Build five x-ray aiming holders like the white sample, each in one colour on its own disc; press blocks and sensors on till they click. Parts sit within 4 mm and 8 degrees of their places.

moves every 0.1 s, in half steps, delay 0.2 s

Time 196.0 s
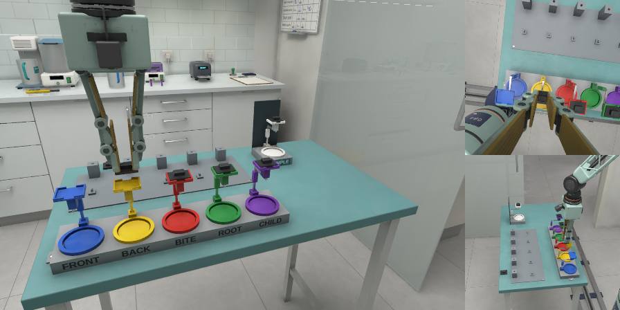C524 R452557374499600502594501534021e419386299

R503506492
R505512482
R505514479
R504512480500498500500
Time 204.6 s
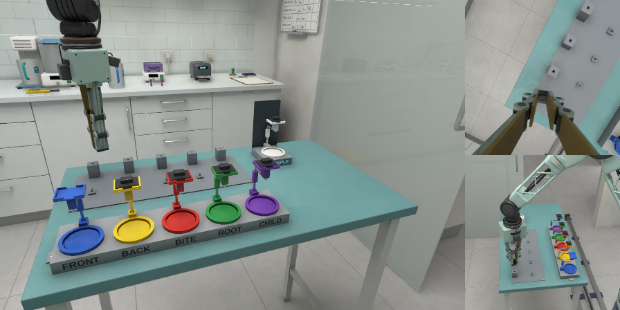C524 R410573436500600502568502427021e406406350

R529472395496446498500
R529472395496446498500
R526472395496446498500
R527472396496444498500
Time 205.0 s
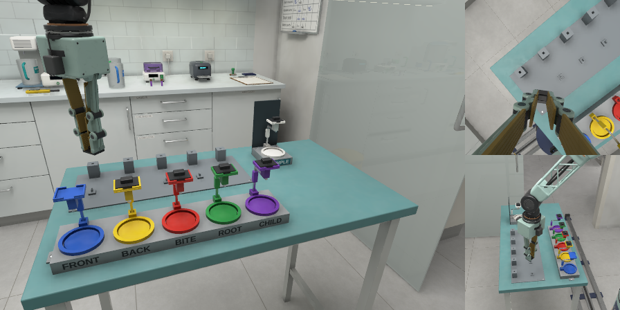C524 R416566414499600503591502459021e409396331

R527472396496444498500
R527472396496446498500
R526474398497450497500
R526476401496456498500
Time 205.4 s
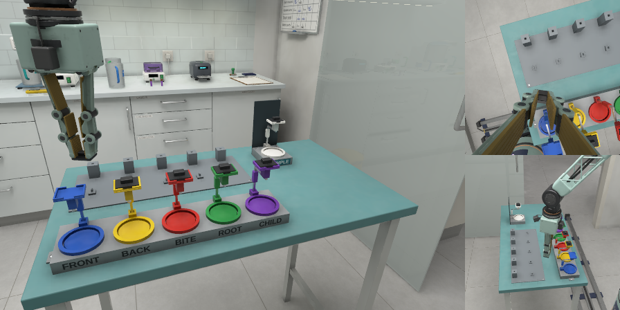C524 R422560392499600504600501500021e410388311

R524486413496470498500
R519498431496482498500
R510508458
R507514480
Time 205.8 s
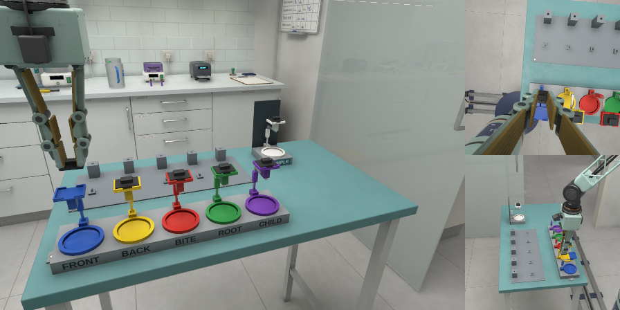C524 R427555371498600504595501530021e409383291

R503512494
hold
hold
hold
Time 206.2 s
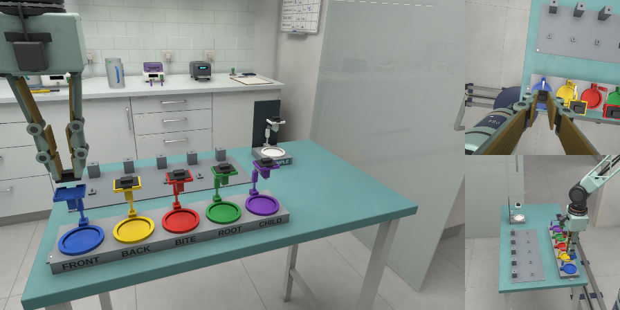C524 R429557366498600503594501534021e409383289

R503506489
R505512479
R505514476
R505510482
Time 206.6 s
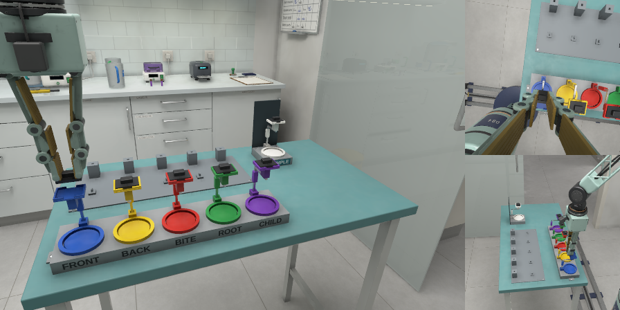C524 R429558365499600502594501534021e410383289

R503510489499498499500
R502508496
R500508500499500499500
R500506500
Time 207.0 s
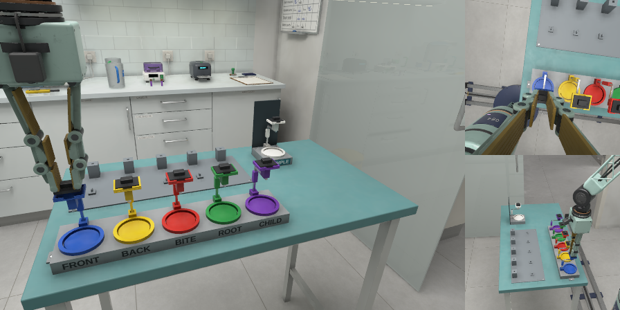C524 R430560361498600503594501534021e410383289

R500510500
R501512501
R501512501
hold
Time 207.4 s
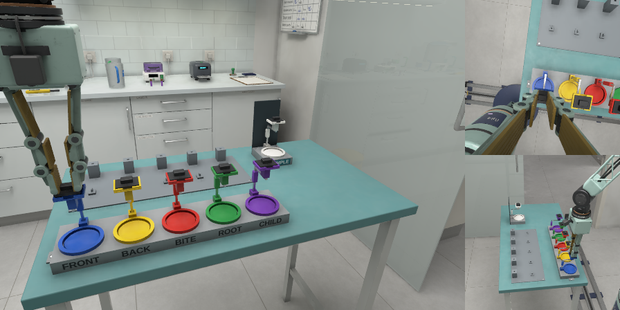C524 R430561361498600502594501534021e410383290

hold
R501506501
R503500500
R503498500
R501500501
